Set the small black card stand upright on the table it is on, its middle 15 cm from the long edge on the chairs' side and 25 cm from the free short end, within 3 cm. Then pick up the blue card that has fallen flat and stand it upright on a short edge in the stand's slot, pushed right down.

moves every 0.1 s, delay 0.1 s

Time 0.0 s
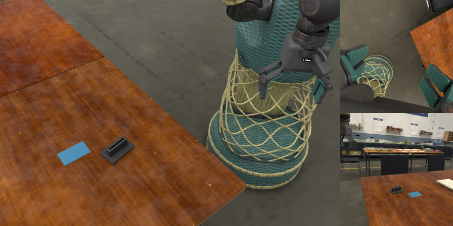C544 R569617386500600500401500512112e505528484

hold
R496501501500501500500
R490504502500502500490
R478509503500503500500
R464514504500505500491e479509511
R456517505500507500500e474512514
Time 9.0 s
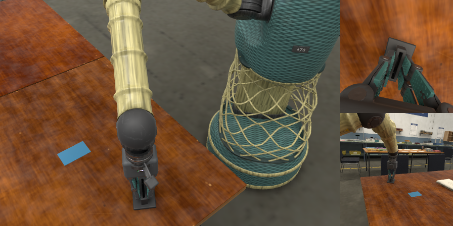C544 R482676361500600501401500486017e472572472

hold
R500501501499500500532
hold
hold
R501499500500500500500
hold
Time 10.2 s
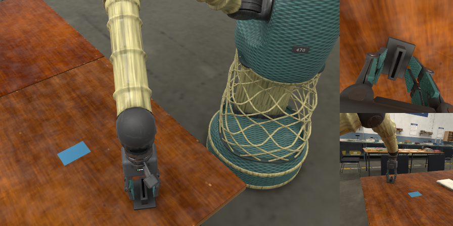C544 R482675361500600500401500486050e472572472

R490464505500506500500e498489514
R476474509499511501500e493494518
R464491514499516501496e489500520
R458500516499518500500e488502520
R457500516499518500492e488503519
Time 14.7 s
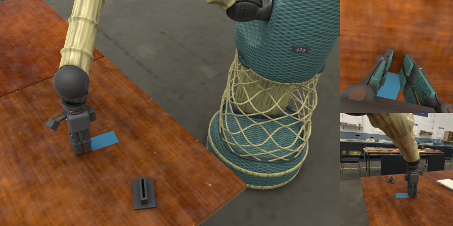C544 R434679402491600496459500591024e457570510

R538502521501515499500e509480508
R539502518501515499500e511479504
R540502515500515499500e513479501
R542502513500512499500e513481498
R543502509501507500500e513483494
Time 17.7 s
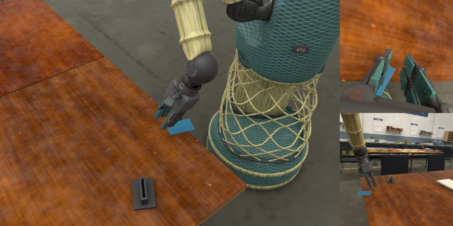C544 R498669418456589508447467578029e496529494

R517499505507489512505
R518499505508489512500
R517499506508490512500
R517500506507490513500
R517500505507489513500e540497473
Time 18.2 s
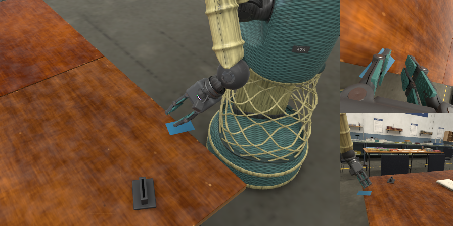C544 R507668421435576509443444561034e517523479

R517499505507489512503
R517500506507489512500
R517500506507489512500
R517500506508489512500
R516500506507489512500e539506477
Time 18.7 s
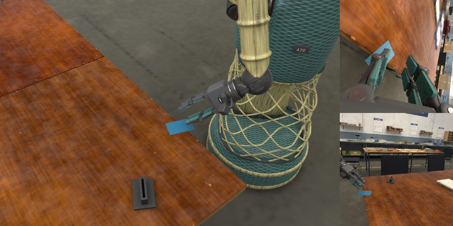C544 R516668424418558502448425540037e540523465

R516500506507489512503e539509477
R516502506507490512500e542511477
R516504506507490513500e543515476
R514507505507489513500e542520474
R512510505508489512500e542524472
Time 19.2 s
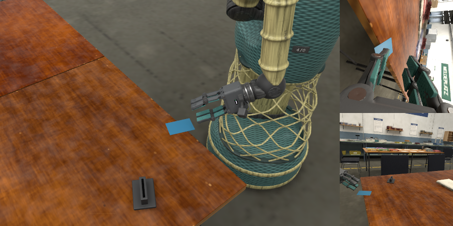C544 R525670427408538490461410520040e562528452

R510513505508489512500e541529470
R508515503507489512504e539534469
R505516502507489512500e533537470
R503515502506490511500e517537472
R502512502504493508500e501529479
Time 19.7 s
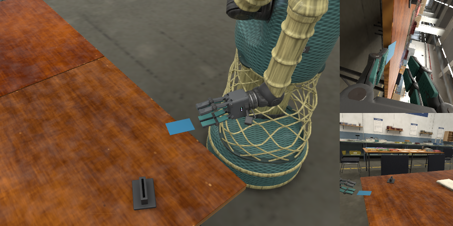C544 R529677429405519474480402500044e583544436

R501508502503496505500e495519486
R501503501502498503500e496510493
hold
hold
hold
hold
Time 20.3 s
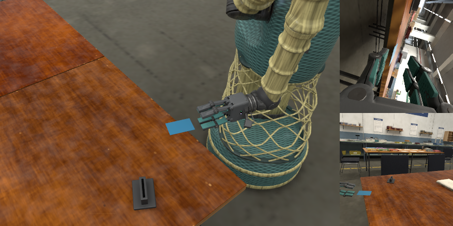C544 R530680430406514470487401496044e583553430

hold
R499500500
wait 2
R500500500
hold
R499501500
R496503499499500502500
R493506498498500505491
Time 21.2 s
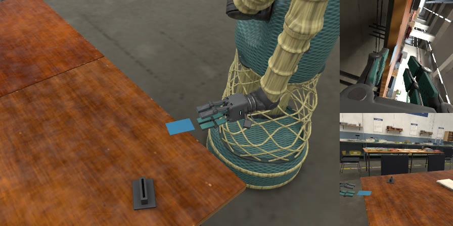C544 R529681430406513470487401496044e583553430

R487508495498500508500e492527482
R481509494497500509481e477531479
R480507495498500507500e479523485
R485503496499500504497
R492500497
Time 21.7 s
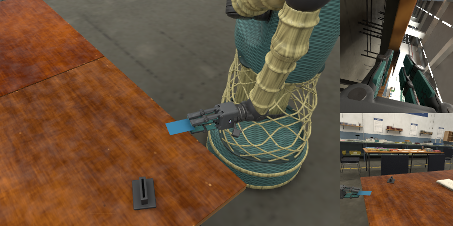C544 R520685427405500470500400500022e577565422

R495500499
hold
hold
R500500500500500500478
hold
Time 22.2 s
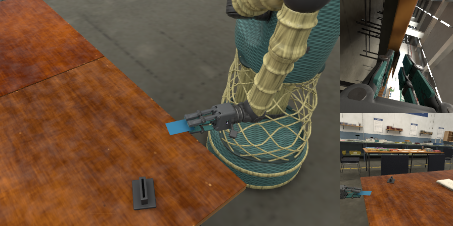C544 R519685427405500470500400500018e576566421

R500500500
hold
hold
hold
R500493500
R500484500500500498500
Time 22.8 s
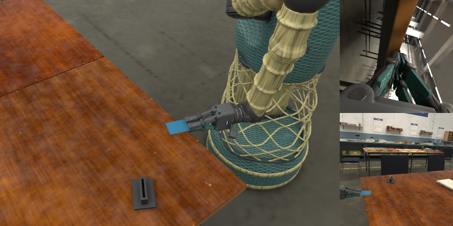C544 R518685426405500470500400500000e576566421

R499477498502500492500e485457526
R497474495503501487500e471442539
R494475489504502484500e462438548
R491478482504501482500
R488482478504501482500
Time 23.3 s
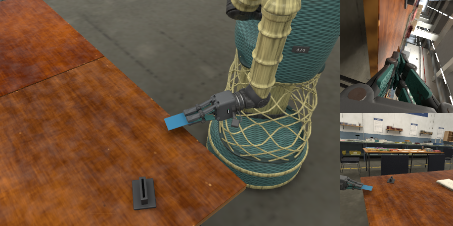C544 R517672423406520472481402495000e566543437

R487486476503501482500
R487488475503501482500
R487488474504501482500
R486487475504501482500e452484542
R486488475504501482500e452490539
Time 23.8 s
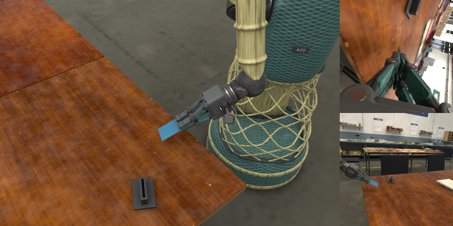C544 R510665409417551477450414490000e542524462

R486489475503501482500e455495535
R486488474503501482500e457500531
R486488474504501483500e457505527
R486489474504501483500
R486490474503501482500
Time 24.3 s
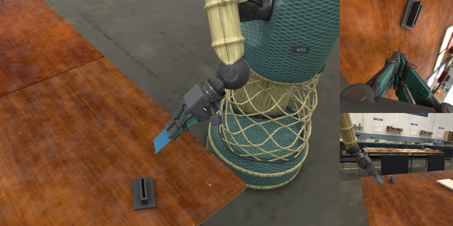C544 R502659395438577484424436486000e518522480

R485488474503501482500
R485488475503500483500e454525513
R485489474504501483500e456529508
R486490474504501483500
R486490474504501483500
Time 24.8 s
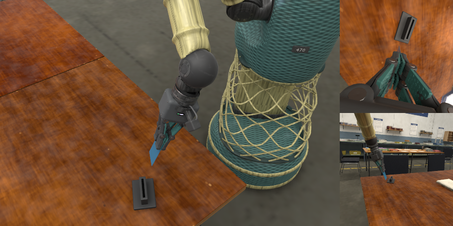C544 R493653381466594492408465484000e494534488

R485490474503501482500
R485493474503501482500
R485496474503501483500e477535486
R486499474503501484500
R488504479502501490500
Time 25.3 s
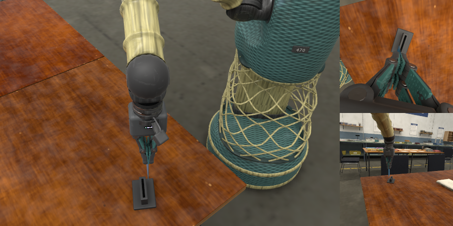C544 R485649367498600499401498485000e479551483

R492508484
R497507490
R499504495
R499501498
hold
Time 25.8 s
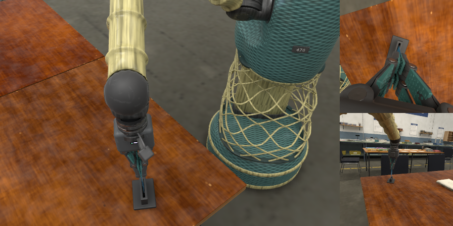C544 R481652361504600500401504486000e478558477

hold
hold
hold
R501500500500500499500
R500501500
R499503500
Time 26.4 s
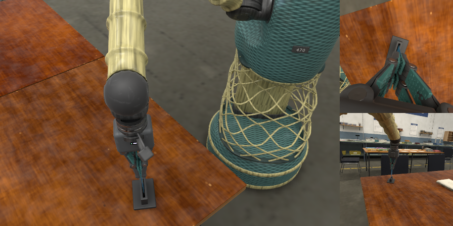C544 R481652361504600500401504486000e478559476

R500506500
R500508500
R500508500
R500507500
R501505500
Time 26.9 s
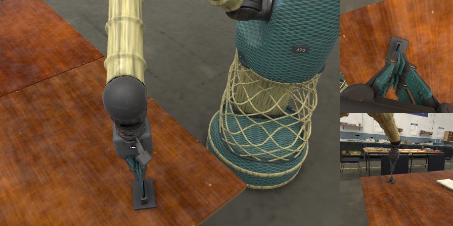C544 R481656361505600500401505486000e478560476

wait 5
R501499500
hold
hold
R501502500
R500505500
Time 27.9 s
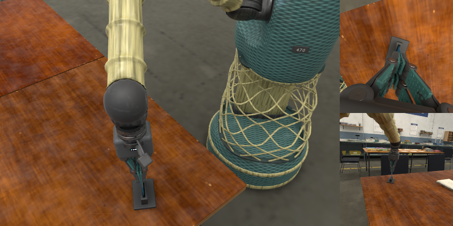C544 R481657361505600500401505486000e478560475

R499508500
R499509500
R500509500e497506498
R500507500
hold
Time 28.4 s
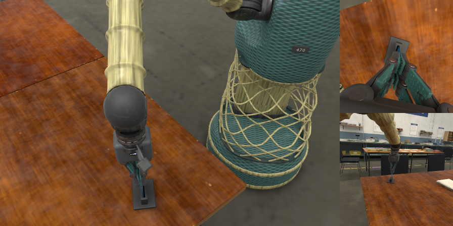C544 R481661360505600500401505486000e477562474

R501501500500500500500
hold
hold
R500503500
R500504500
hold
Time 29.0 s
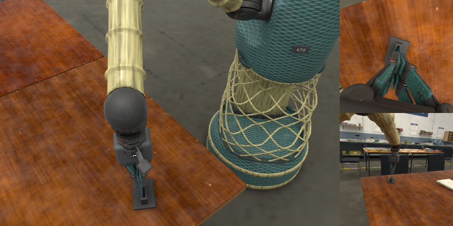C544 R481662360505600501401505486000e477563474

hold
R501503501
R501501501500500500539
hold
hold
hold
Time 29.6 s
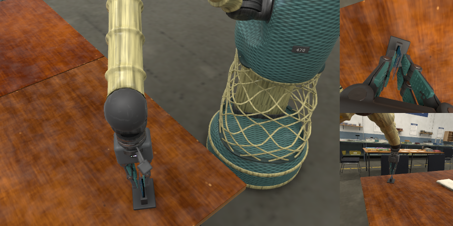C544 R481663361505600501401505486028e477563474

R501497500
R500492500
R500485500
R501473500
R501462500e503489508
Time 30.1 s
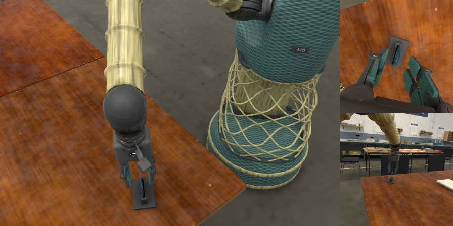C544 R480659361505600501401505486045e477562475

R501457500e503488509
R501459501e504488508
R501469500
R500480500
R500491500
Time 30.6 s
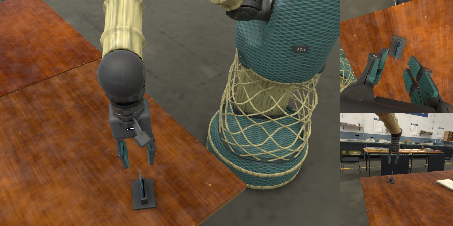C544 R481639361505600500401505486045e479555478

hold
hold
hold
hold
hold
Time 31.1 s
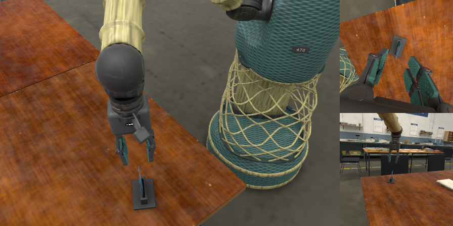C544 R481637361505600501401505486045e480555479

hold
hold
hold
hold
hold
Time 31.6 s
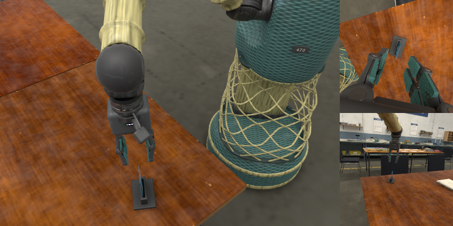C544 R480637361505600501401505486045e480555479

done
